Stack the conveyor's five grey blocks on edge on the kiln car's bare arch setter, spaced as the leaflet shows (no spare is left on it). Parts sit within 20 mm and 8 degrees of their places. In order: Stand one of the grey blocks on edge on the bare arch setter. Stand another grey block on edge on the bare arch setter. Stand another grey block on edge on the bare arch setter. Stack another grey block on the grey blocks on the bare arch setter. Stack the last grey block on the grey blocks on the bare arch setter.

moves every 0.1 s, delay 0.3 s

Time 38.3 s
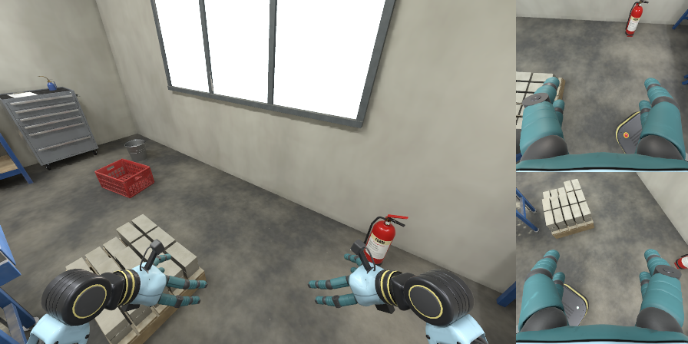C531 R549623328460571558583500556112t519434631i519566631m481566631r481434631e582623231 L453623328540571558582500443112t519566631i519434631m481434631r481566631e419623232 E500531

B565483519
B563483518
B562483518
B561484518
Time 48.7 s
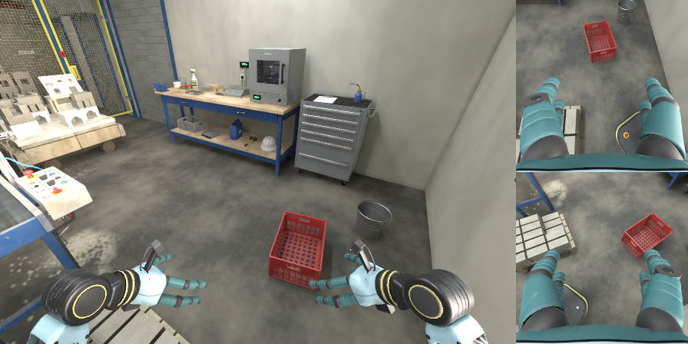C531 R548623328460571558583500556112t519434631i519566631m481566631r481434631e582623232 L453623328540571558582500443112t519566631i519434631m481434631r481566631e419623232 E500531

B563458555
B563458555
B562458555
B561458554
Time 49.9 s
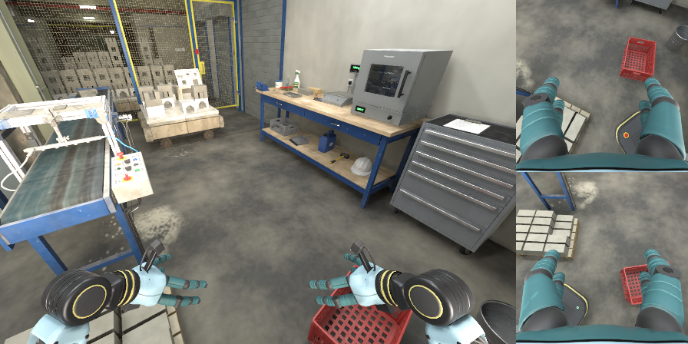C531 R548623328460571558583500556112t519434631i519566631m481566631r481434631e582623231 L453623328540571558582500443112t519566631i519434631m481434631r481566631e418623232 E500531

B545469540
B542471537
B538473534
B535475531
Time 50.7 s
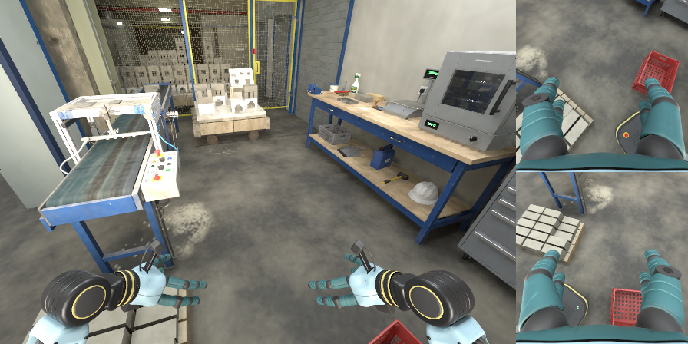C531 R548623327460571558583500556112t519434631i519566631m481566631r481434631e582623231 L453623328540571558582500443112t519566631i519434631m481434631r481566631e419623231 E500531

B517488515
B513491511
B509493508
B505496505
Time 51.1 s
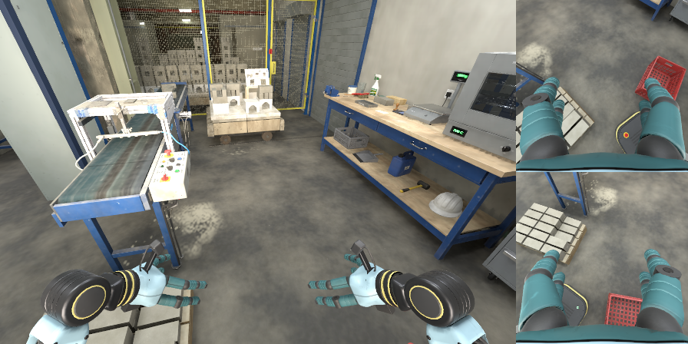C531 R548623327460571558583500556112t519434631i519566631m481566631r481434631e582623231 L453623328540571558582500443112t519566631i519434631m481434631r481566631e419623231 E500531

hold
hold
hold
hold
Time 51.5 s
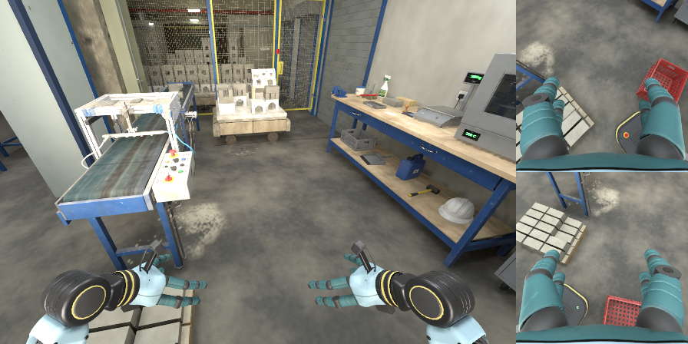C531 R548623327460571558583500556112t519434631i519566631m481566631r481434631e582623230 L453623328540571558582500443112t519566631i519434631m481434631r481566631e419623231 E500531

hold
hold
hold
hold
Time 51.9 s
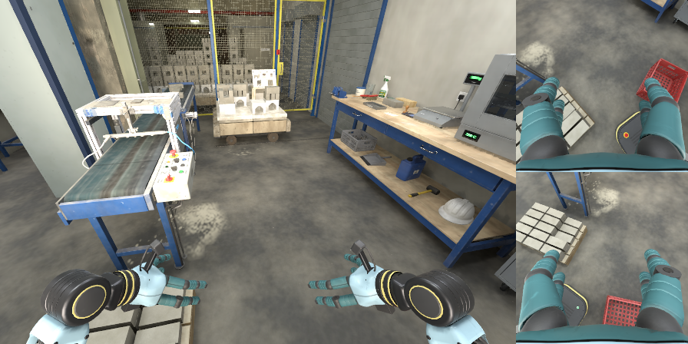C531 R549623328460571558583500556112t519434631i519566631m481566631r481434631e582623231 L453623328540571558582500443112t519566631i519434631m481434631r481566631e419623232 E500531

hold
B502500500
B505500500
B509500500
B512500500
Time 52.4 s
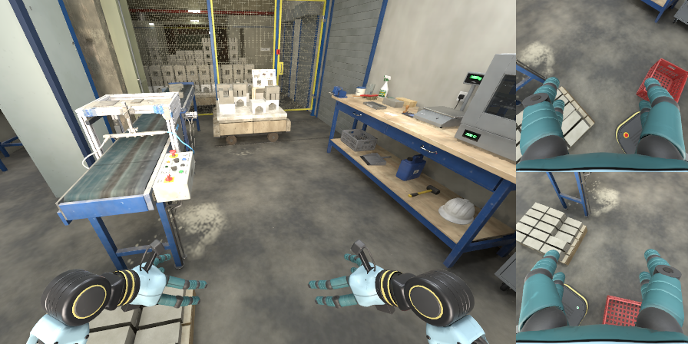C531 R549623328460571558583500556112t519434631i519566631m481566631r481434631e582623231 L453623328540571558582500443112t519566631i519434631m481434631r481566631e419623232 E500531

B515500501
B517500501
B520500500
B524500500
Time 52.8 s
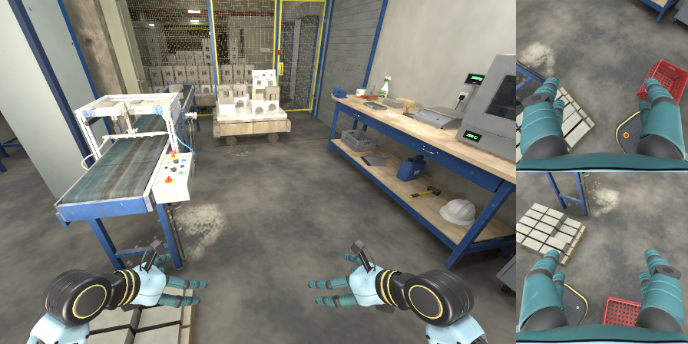C531 R549623328460571558583500556112t519434631i519566631m481566631r481434631e582623233 L453623328540571558582500443112t519566631i519434631m481434631r481566631e419623233 E500531

B527501501
B529501501
B532500501
B535500501
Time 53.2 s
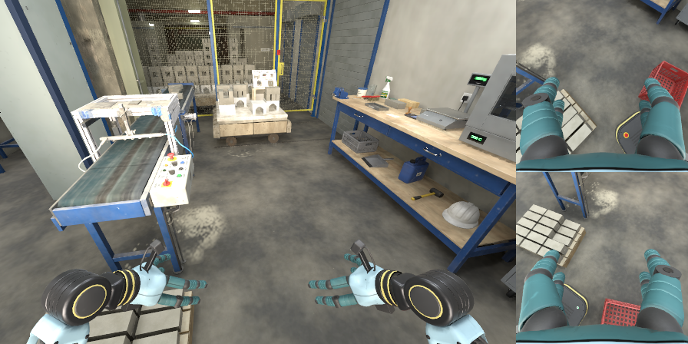C531 R549623328460571558583500556112t519434631i519566631m481566631r481434631e582623232 L453623328540571558582500443112t519566631i519434631m481434631r481566631e419623233 E500531

B537500500
B540501500
B543501501
B545501501
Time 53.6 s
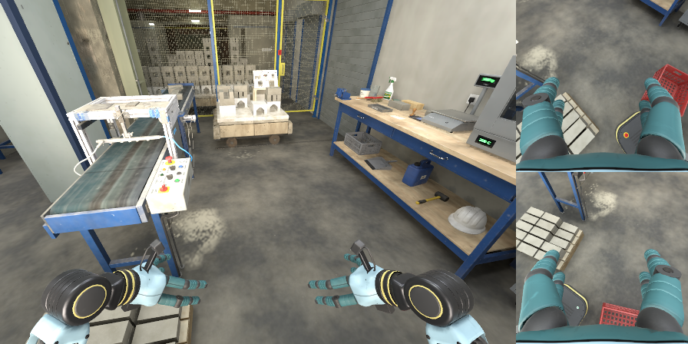C531 R549623328460571558583500556112t519434631i519566631m481566631r481434631e582623232 L453623328540571558582500443112t519566631i519434631m481434631r481566631e419623232 E500531

B547500501
B549500501
B551500502
B553501501
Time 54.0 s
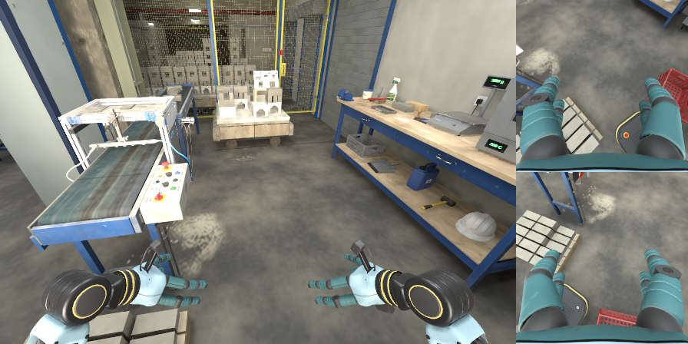C531 R549623328460571558583500556112t519434631i519566631m481566631r481434631e582623234 L453623328540571558582500443112t519566631i519434631m481434631r481566631e419623235 E500531

B556501501
B557501501
B559501502
B560501502
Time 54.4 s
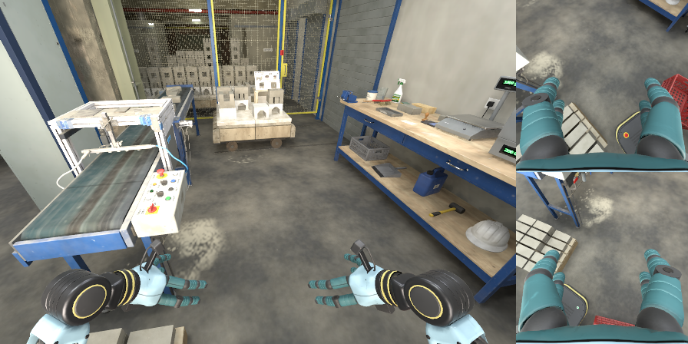C531 R548623328460571558583500556112t519434631i519566631m481566631r481434631e582623232 L453623328540571558582500443112t519566631i519434631m481434631r481566631e419623232 E500531

B562500501
B563500501
B564501501
B565501502
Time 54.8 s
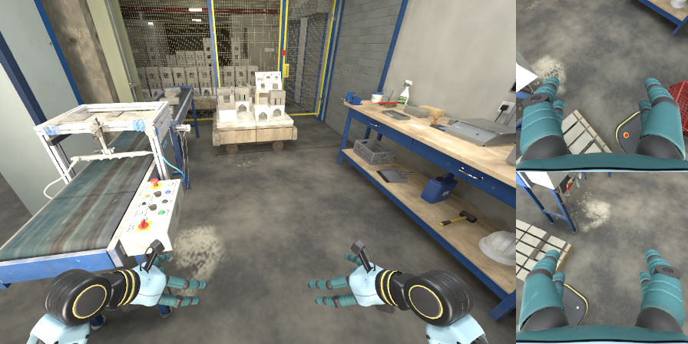C531 R549623328460571558583500556112t519434631i519566631m481566631r481434631e582623231 L453623328540571558582500443112t519566631i519434631m481434631r481566631e419623232 E500531

B566501502
B566501501
B567501501
B568500502
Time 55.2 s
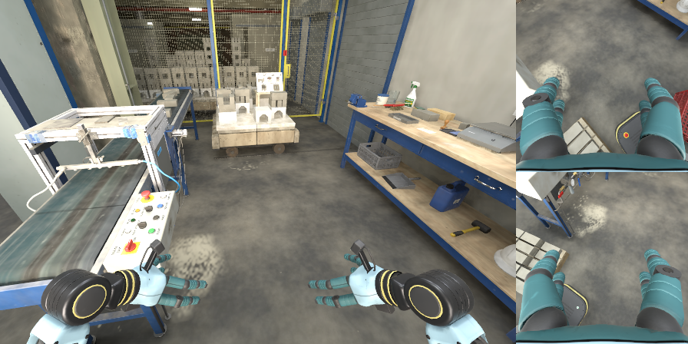C531 R548623328460571558583500556112t519434631i519566631m481566631r481434631e582623235 L453623328540571558582500443112t519566631i519434631m481434631r481566631e419623236 E500531

B568500502
B568501501
B568501501
B567501502
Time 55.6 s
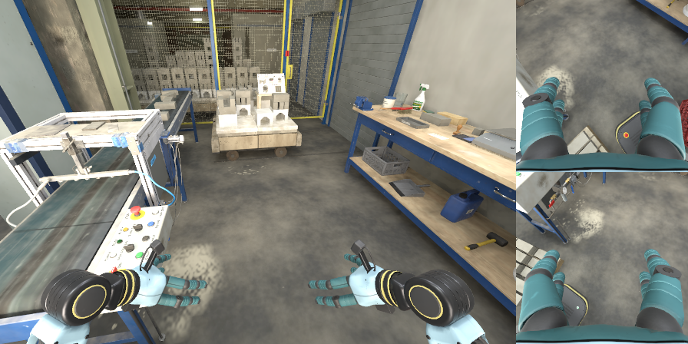C531 R549623328460571558583500556112t519434631i519566631m481566631r481434631e582623231 L453623328540571558582500443112t519566631i519434631m481434631r481566631e419623232 E500531

B567501502
B567501501
B567500501
B566500501
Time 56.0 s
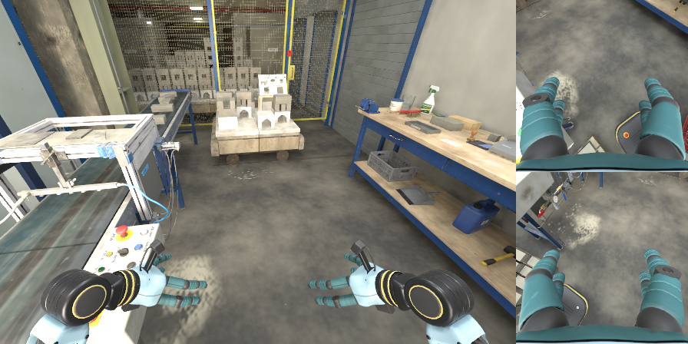C531 R549623328460571558583500556112t519434631i519566631m481566631r481434631e582623231 L453623328540571558582500443112t519566631i519434631m481434631r481566631e419623232 E500531

B565501502
B564501502
B563501501
B562501501
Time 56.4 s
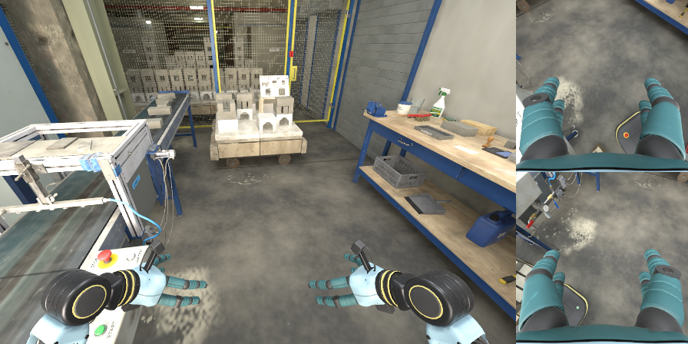C531 R549623328460571558583500556112t519434631i519566631m481566631r481434631e582623235 L453623328540571558582500443112t519566631i519434631m481434631r481566631e419623236 E500531

B560501501
B558500502
B557500501
B556501501
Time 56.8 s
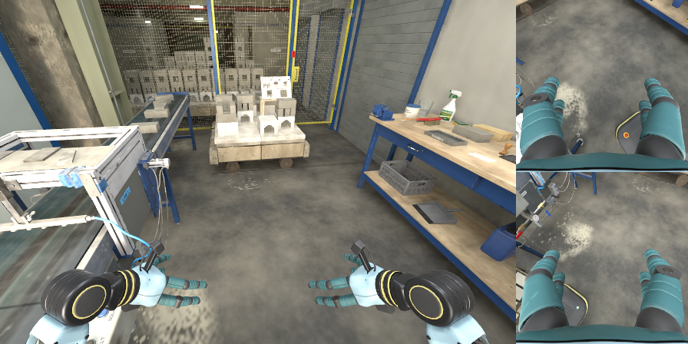C531 R549623328460571558583500556112t519434631i519566631m481566631r481434631e582623231 L453623328540571558582500443112t519566631i519434631m481434631r481566631e419623232 E500531

B554501501
B551501501
B549500501
B547500501
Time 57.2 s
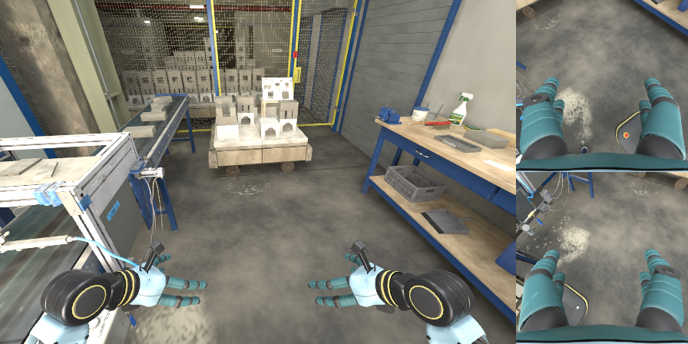C531 R548623328460571558583500556112t519434631i519566631m481566631r481434631e582623231 L453623328540571558582500443112t519566631i519434631m481434631r481566631e419623232 E500531

B545501501
B543501501
B540500501
B537500501
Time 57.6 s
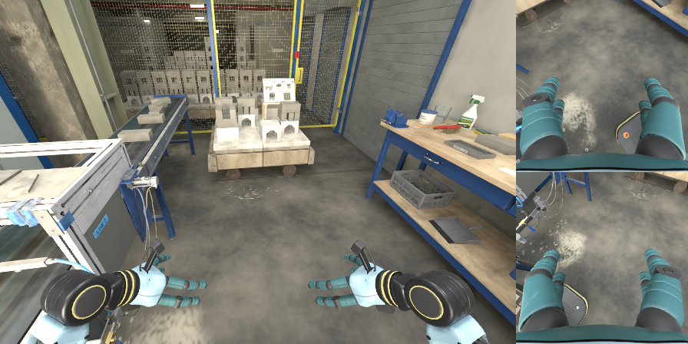C531 R549623327460571558583500556112t519434631i519566631m481566631r481434631e582623231 L453623328540571558582500443112t519566631i519434631m481434631r481566631e419623232 E500531

B535501501
B532501501
B529500501
B526500501
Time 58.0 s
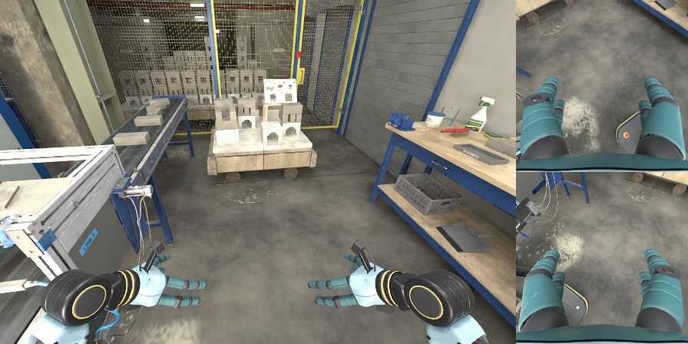C531 R549623327460571558583500556112t519434631i519566631m481566631r481434631e582623230 L453623328540571558582500443112t519566631i519434631m481434631r481566631e419623231 E500531

B524500500
B521500500
B518500500
B514500501
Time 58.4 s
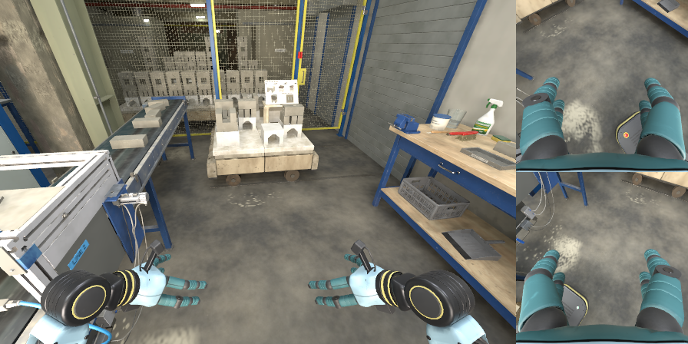C531 R549623327460571558583500556112t519434631i519566631m481566631r481434631e582623231 L453623328540571558582500443112t519566631i519434631m481434631r481566631e419623231 E500531

B511500500
B509500500
B506500500
hold
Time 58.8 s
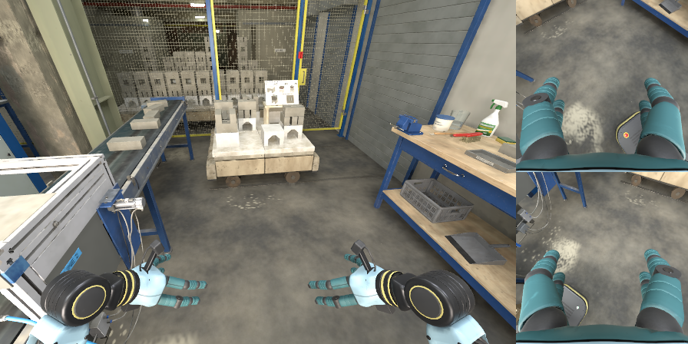C531 R549623327460571558583500556112t519434631i519566631m481566631r481434631e582623230 L453623328540571558582500443112t519566631i519434631m481434631r481566631e419623231 E500531

B501500500
B503500501
B506500501
B509500502
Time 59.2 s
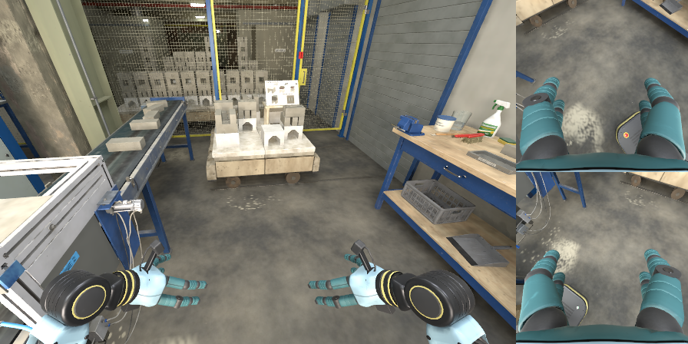C531 R549623327460571558583500556112t519434631i519566631m481566631r481434631e582623230 L453623328540571558582500443112t519566631i519434631m481434631r481566631e419623231 E500531

B512499502
B515499503
B518499504
B520498504
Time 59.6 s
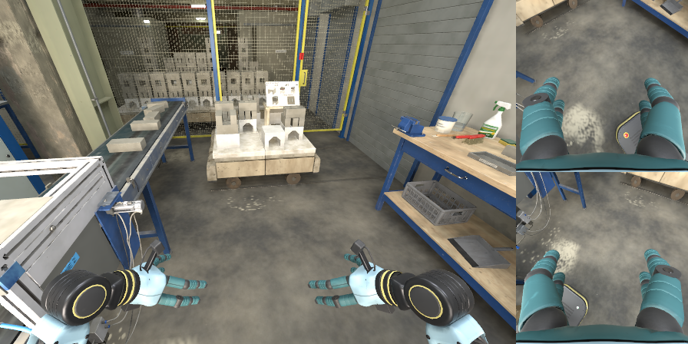C531 R549623328460571558583500556112t519434631i519566631m481566631r481434631e582623232 L453623328540571558582500443112t519566631i519434631m481434631r481566631e419623233 E500531

B523498504
B526498505
B528498506
B530498506
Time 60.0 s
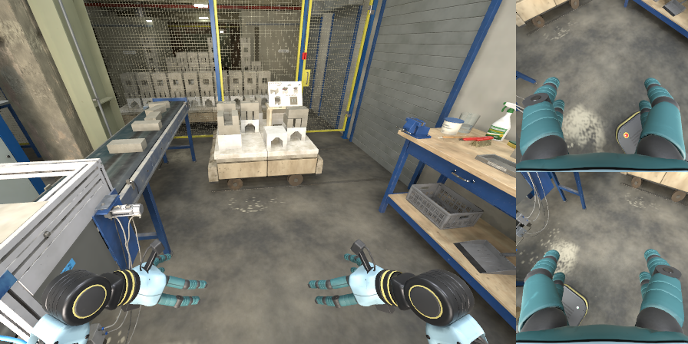C531 R549623328460571558583500556112t519434631i519566631m481566631r481434631e582623232 L453623328540571558582500443112t519566631i519434631m481434631r481566631e419623232 E500531

B533498506
B535498507
B538498507
B540497508
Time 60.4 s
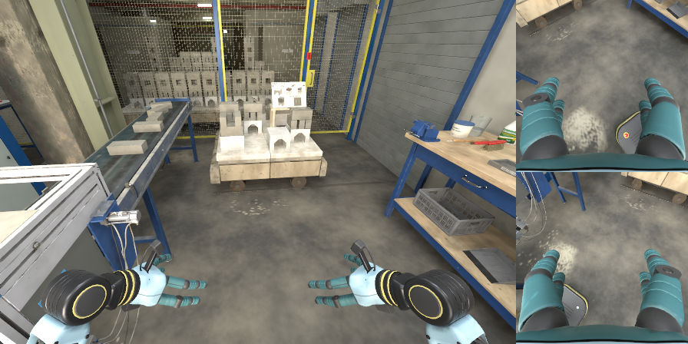C531 R549623328460571558583500556112t519434631i519566631m481566631r481434631e582623231 L453623328540571558582500443112t519566631i519434631m481434631r481566631e419623232 E500531

B542497508
B544497509
B547497509
B549497510
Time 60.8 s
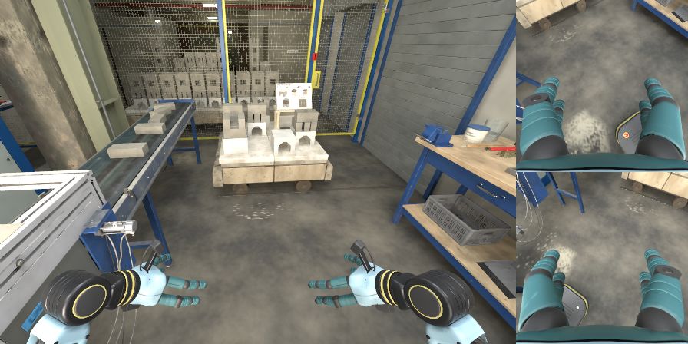C531 R549623328460571558583500556112t519434631i519566631m481566631r481434631e582623232 L453623328540571558582500443112t519566631i519434631m481434631r481566631e419623232 E500531

B551497510
B552497510
B554496510
B556496511
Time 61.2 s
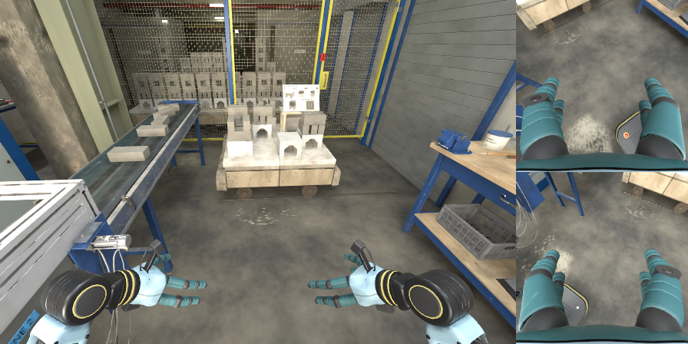C531 R549623328460571558583500556112t519434631i519566631m481566631r481434631e582623232 L453623328540571558582500443112t519566631i519434631m481434631r481566631e419623232 E500531

B557496511
B559497511
B560497512
B562496512
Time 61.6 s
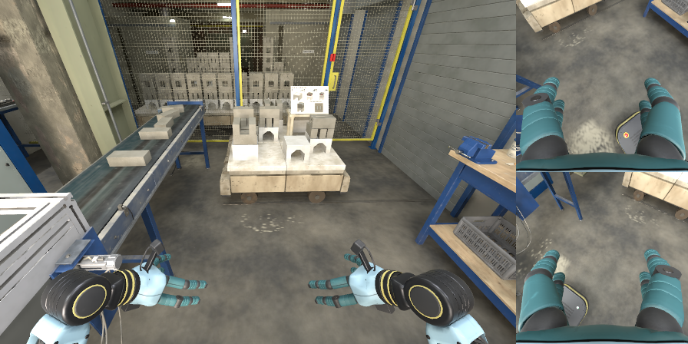C531 R549623328460571558583500556112t519434631i519566631m481566631r481434631e582623235 L453623328540571558582500443112t519566631i519434631m481434631r481566631e419623235 E500531

B563496512
B564496512
B564496513
B565496513
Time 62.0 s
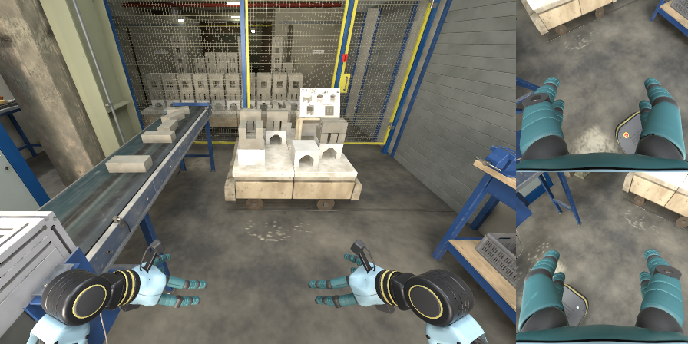C531 R549623328460571558583500556112t519434631i519566631m481566631r481434631e582623231 L453623328540571558582500443112t519566631i519434631m481434631r481566631e419623232 E500531

B566496513
B567496513
B568496513
B568496513
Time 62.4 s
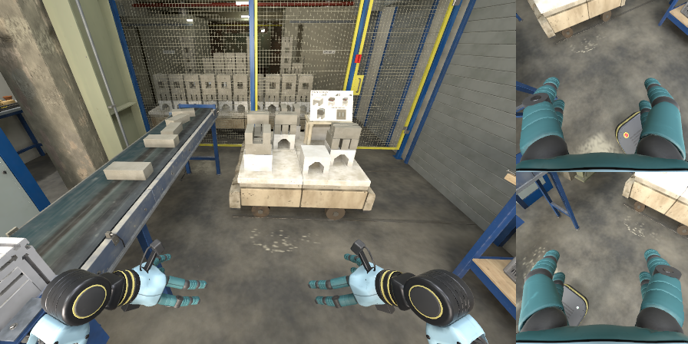C531 R548623328460571558583500556112t519434631i519566631m481566631r481434631e582623235 L453623328540571558582500443112t519566631i519434631m481434631r481566631e419623235 E500531

B568496514
B568496514
B569496513
B568495513
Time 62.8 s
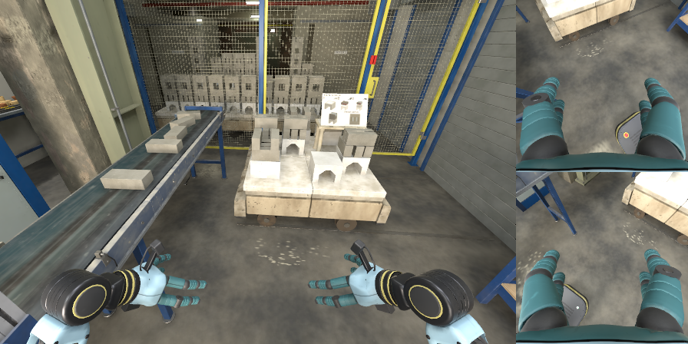C531 R549623328460571558583500556112t519434631i519566631m481566631r481434631e582623231 L453623328540571558582500443112t519566631i519434631m481434631r481566631e419623232 E500531

B568495513
B568496513
B568496513
B567496513
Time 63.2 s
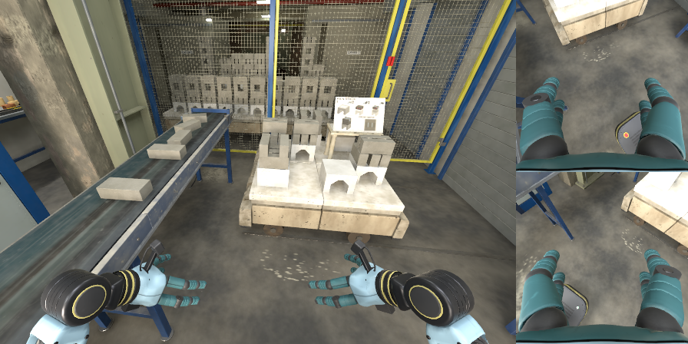C531 R549623328460571558583500556112t519434631i519566631m481566631r481434631e582623231 L453623328540571558582500443112t519566631i519434631m481434631r481566631e419623232 E500531

B566496513
B566496513
B565496513
B564496513
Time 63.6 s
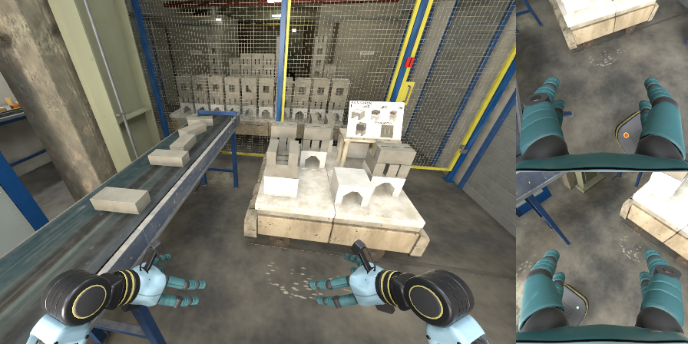C531 R549623328460571558583500556112t519434631i519566631m481566631r481434631e582623231 L453623328540571558582500443112t519566631i519434631m481434631r481566631e419623232 E500531

B563496512
B561496512
B560497512
B559497511
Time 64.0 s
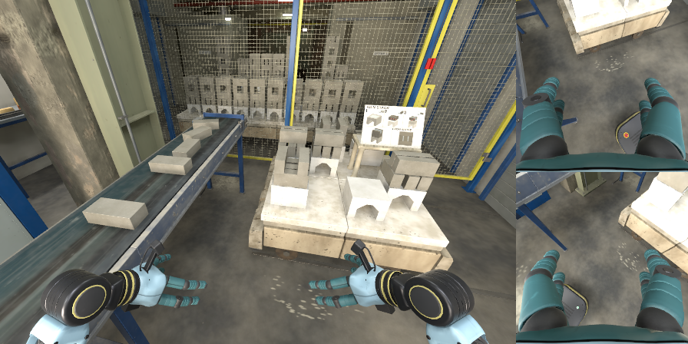C531 R549623328460571558583500556112t519434631i519566631m481566631r481434631e582623231 L453623328540571558582500443112t519566631i519434631m481434631r481566631e419623232 E500531

B558496511
B556496511
B554497511
B552497510
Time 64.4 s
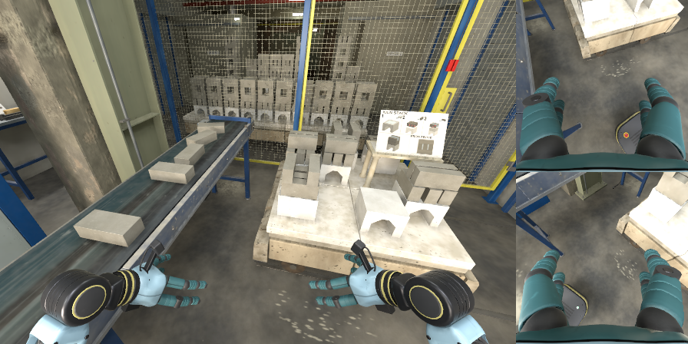C531 R548623328460571558583500556112t519434631i519566631m481566631r481434631e582623235 L453623328540571558582500443112t519566631i519434631m481434631r481566631e419623235 E500531

B551496510
B549497509
B547497509
B545497509
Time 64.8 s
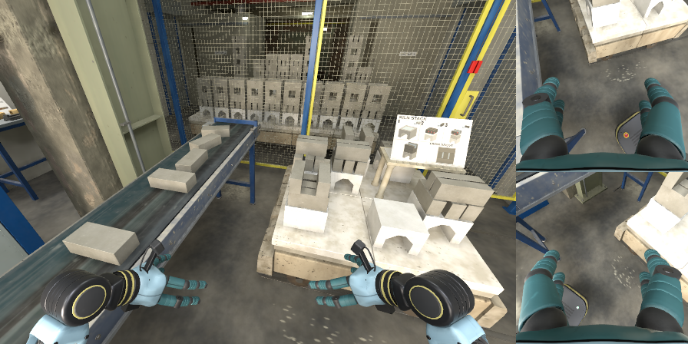C531 R548623327460571558583500556112t519434631i519566631m481566631r481434631e582623231 L453623328540571558582500443112t519566631i519434631m481434631r481566631e419623232 E500531

B543497509
B540497508
B538497507
B536498507
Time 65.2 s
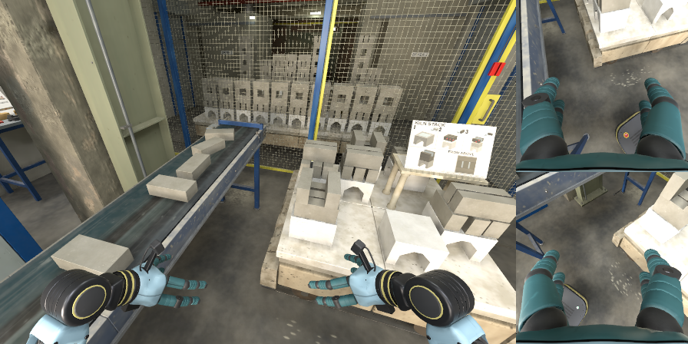C531 R549623327460571558583500556112t519434631i519566631m481566631r481434631e582623231 L453623328540571558582500443112t519566631i519434631m481434631r481566631e419623232 E500531

B533498506
B530498506
B528498506
B526498505
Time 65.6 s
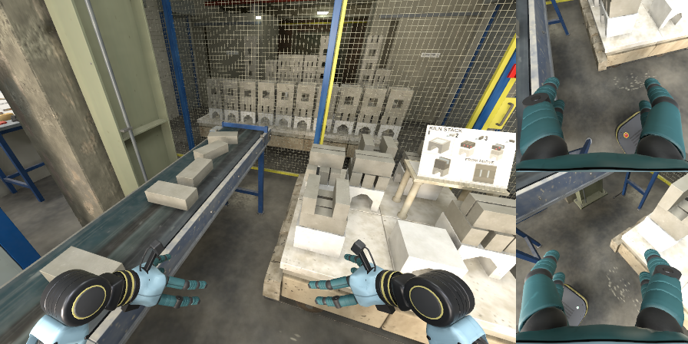C531 R548623327460571558583500556112t519434631i519566631m481566631r481434631e582623231 L453623328540571558582500443112t519566631i519434631m481434631r481566631e419623232 E500531

B523499504
B521499504
B518499504
B515499503
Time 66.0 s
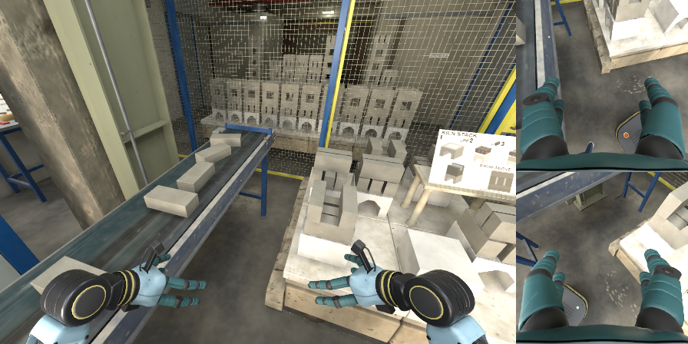C531 R549623327460571558583500556112t519434631i519566631m481566631r481434631e582623231 L453623328540571558582500443112t519566631i519434631m481434631r481566631e419623232 E500531

B512499502
B510499502
B507499501
hold
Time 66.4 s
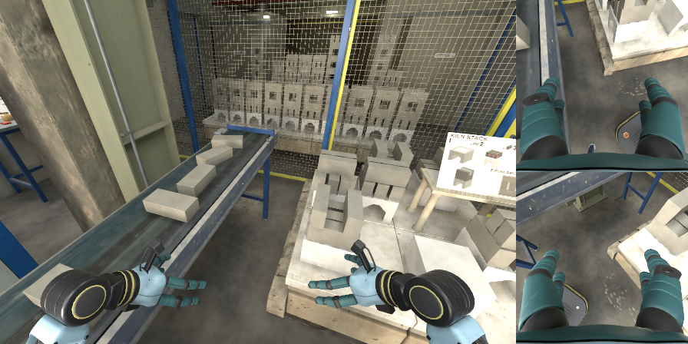C531 R549623327460571558583500556112t519434631i519566631m481566631r481434631e582623231 L453623328540571558582500443112t519566631i519434631m481434631r481566631e419623231 E500531

hold
hold
hold
hold
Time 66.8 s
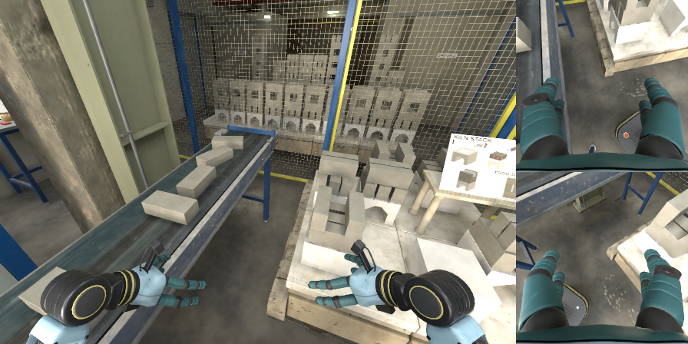C531 R549623327460571558583500556112t519434631i519566631m481566631r481434631e582623230 L453623328540571558582500443112t519566631i519434631m481434631r481566631e419623231 E500531

hold
B500500501
B503499506
B507497515
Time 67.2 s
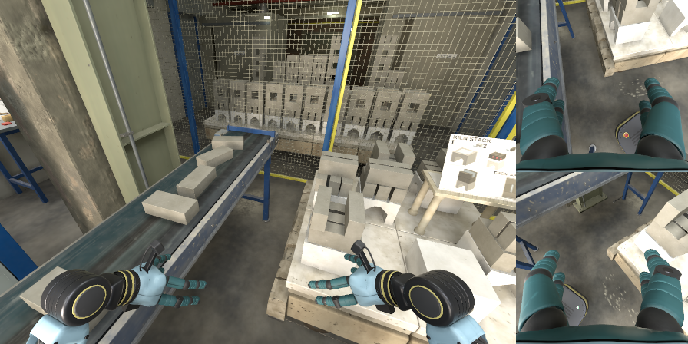C531 R549623328460571558583500556112t519434631i519566631m481566631r481434631e582623231 L453623328540571558582500443112t519566631i519434631m481434631r481566631e419623232 E500531

B511495524
B515493533
B519491542
B522490550
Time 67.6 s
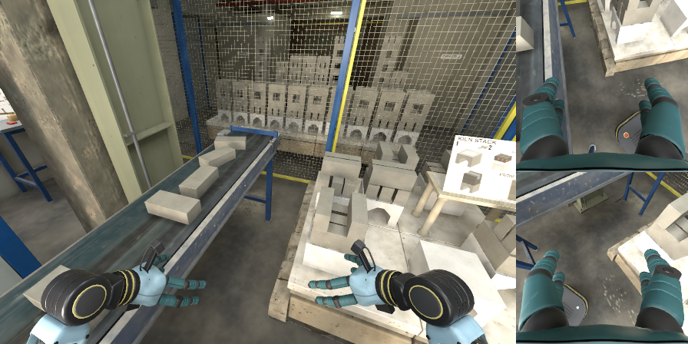C531 R549623328460571558583500556112t519434631i519566631m481566631r481434631e582623232 L453623328540571558582500443112t519566631i519434631m481434631r481566631e419623233 E500531

B526489557
B529488563
B532487569
B534486574
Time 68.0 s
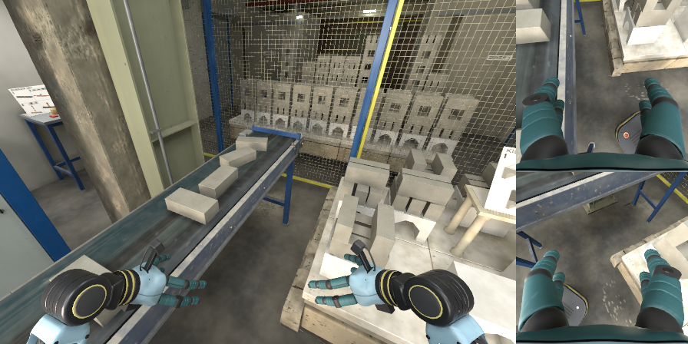C531 R549623328460571558583500556112t519434631i519566631m481566631r481434631e582623232 L453623328540571558582500443112t519566631i519434631m481434631r481566631e419623232 E500531

B535486577
B536486580
B537485582
B538485582
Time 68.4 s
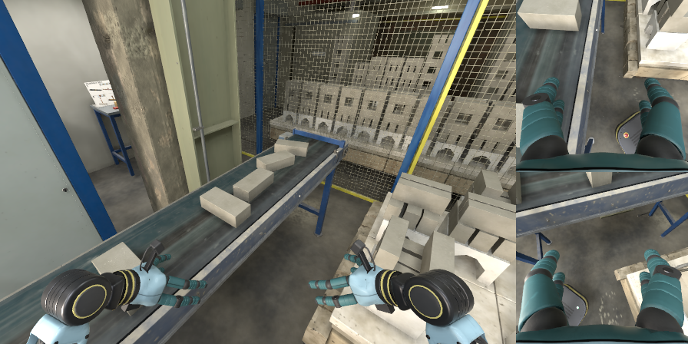C531 R549623328460571558583500556112t519434631i519566631m481566631r481434631e582623232 L453623328540571558582500443112t519566631i519434631m481434631r481566631e419623232 E500531

B538485581
B537485580
B535486577
B533487573
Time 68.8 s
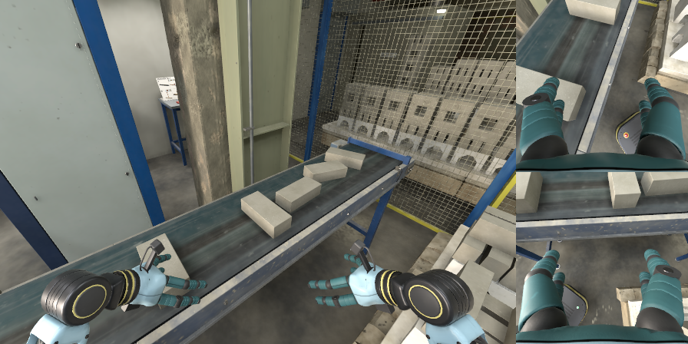C531 R548623328460571558583500556112t519434631i519566631m481566631r481434631e582623232 L453623328540571558582500443112t519566631i519434631m481434631r481566631e419623232 E500531

B531487568
B528488562
B525489556
B522491549
